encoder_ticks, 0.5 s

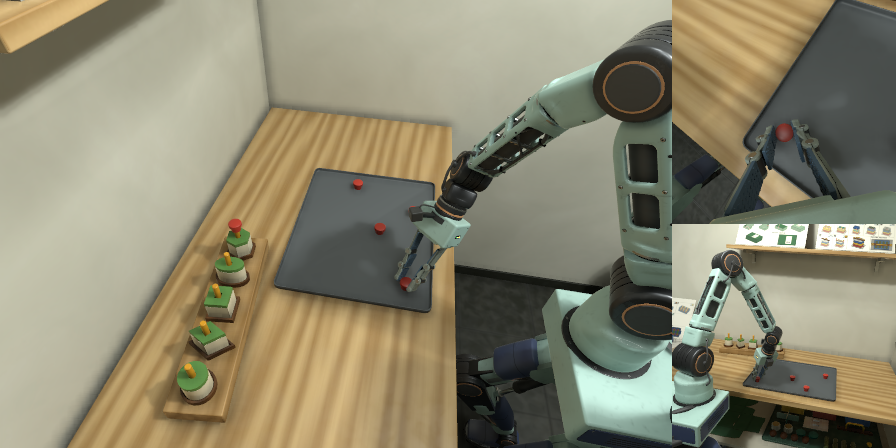R joints 16 22 -24 132 -122 -43 -134, 392 -123 862, 30 33 -89, 73 -68 -1, 28. Torso joints 301. Base. Camera 454 461 1606, 13 -69 -71, -98 -20 1
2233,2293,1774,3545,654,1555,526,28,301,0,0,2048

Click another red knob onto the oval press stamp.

2135,2299,1777,3404,589,1529,775,0,301,0,0,2048
